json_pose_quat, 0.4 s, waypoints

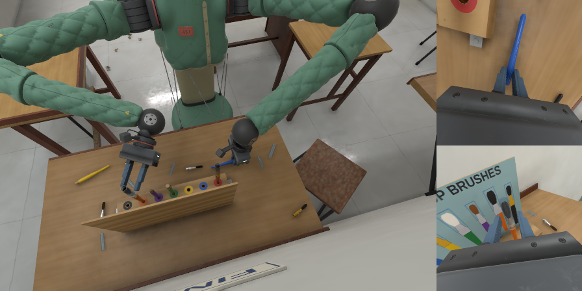R 789 -340 184, 83 -48 -28, -50 -87 -1, 34. L 730 23 27, 3 -11 -99, -100 -3 -2, 14. Base. Camera 1032 -122 807, -44 11 -89, 25 97 0
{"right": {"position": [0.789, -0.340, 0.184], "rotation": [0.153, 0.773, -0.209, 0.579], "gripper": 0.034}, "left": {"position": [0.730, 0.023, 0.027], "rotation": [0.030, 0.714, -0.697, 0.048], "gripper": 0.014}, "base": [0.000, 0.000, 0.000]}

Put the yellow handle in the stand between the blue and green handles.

{"right": {"position": [0.726, -0.381, 0.160], "rotation": [0.099, 0.831, -0.318, 0.445], "gripper": 0.031}, "left": {"position": [0.736, -0.010, 0.082], "rotation": [-0.145, 0.622, -0.769, 0.026], "gripper": 0.000}}
